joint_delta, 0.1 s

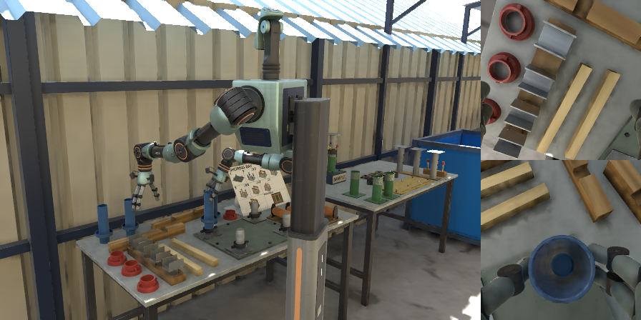R joints -3 22 98 41 -73 44, 483 -272 209, 34 34 -88, 73 -69 1, 49, tips 0 -33 145, 12 32 147, -12 33 147. L joints 50 -19 33 -12 -85 106, 620 38 249, 0 0 -100, 0 -100 0, 126, tips 0 75 145, 12 -74 147, -12 -74 147. Torso joints 873. Base. Camera -504 1378 827, 43 -88 -22, -90 -44 1

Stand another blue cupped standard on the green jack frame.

R499502506501495505503t500496500i500504500m500504500 L499500503499498500500
